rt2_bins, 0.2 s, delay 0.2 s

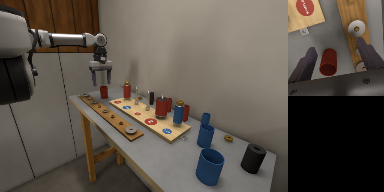R 709 163 124, 0 0 -100, -89 46 0, 70. Base. Camera 137 -335 327, 86 36 -35, 40 -92 4

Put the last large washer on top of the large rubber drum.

0 131 164 119 128 128 128 93 128 128 128
